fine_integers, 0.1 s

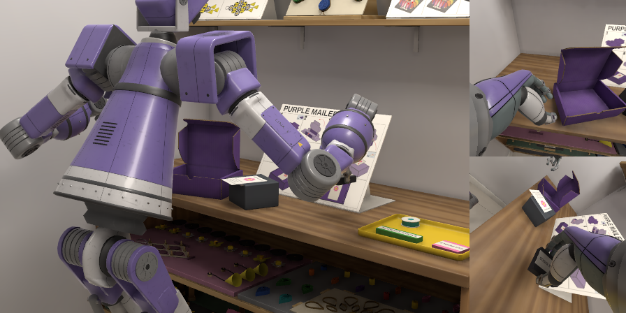R 432 -299 118, 23 -6 -97, 25 97 0, 49, tips 15 10 124, 23 74 125, 6 75 126, -10 43 56. L 356 341 133, 15 -55 -82, -96 -27 0, 31, tips 15 -24 125, 24 -70 126, 6 -70 125, -10 -40 66. Base. Camera -1154 -1120 524, 79 58 -19, 59 -81 0
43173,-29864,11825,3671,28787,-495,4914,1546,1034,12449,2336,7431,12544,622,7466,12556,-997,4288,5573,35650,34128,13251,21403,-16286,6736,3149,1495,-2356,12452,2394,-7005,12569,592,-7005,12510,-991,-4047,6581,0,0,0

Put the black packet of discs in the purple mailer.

43394,-24219,11925,2663,28889,-373,3445,1621,2870,12248,2244,6471,12443,603,6515,12324,-993,4204,5626,35642,34131,13250,21396,-16282,6749,3150,1486,-2388,12447,2371,-7079,12561,590,-7007,12507,-989,-4046,6589,1,6,0
